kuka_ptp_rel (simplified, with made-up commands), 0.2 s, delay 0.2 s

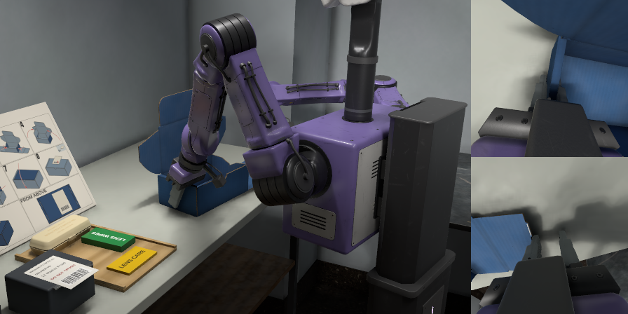R joints 102 60 79 109 -51 -107 80, 481 -254 864, 0 -1 -100, 4 -100 1, 35. L joints 159 6 19 129 -64 -21 85, 470 152 868, 43 -1 -90, 3 -100 3, 13. Torso joints 640. Base. Camera -559 1136 1475, 61 -72 -33, -76 -65 1

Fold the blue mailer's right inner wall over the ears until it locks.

R: PTP_REL {A1 2.69, A2 -2.19, A3 -0.23, A4 -0.56, A5 3.22, A6 -1.57, A7 2.31}
R: GRIP(36.4)
L: PTP_REL {A1 -0.09, A2 -0.07, A3 0.00, A4 -0.07, A5 0.03, A6 0.03, A7 -0.01}
L: GRIP(4.2)
